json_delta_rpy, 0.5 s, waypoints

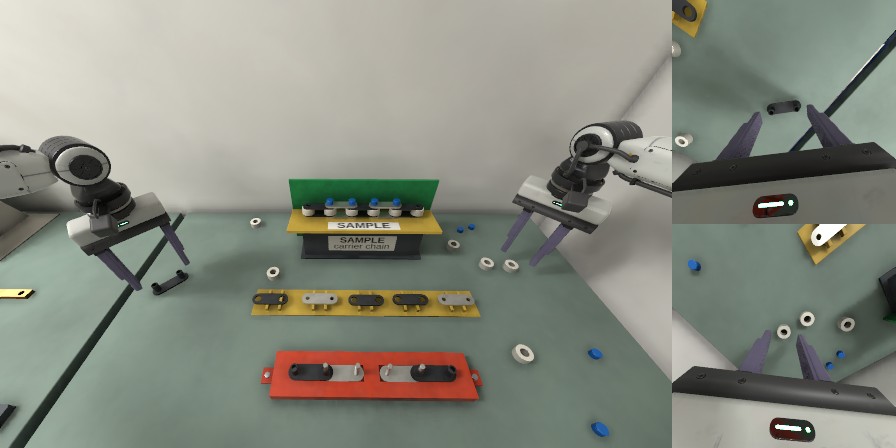R 566 -367 58, 0 0 -100, 64 77 0, 48. L 436 418 51, 0 0 -100, -76 65 0, 84. Base. Camera 153 9 485, 73 8 -68, 11 -99 0

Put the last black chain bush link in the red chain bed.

{"left": {"position": {"x": -0.5, "y": -0.1, "z": -29.6}, "rotation": {"roll": 0.0, "pitch": 0.0, "yaw": 0.2}}, "base": {"forward": 0.1, "left": 0.0, "turn_left": 0.0}}
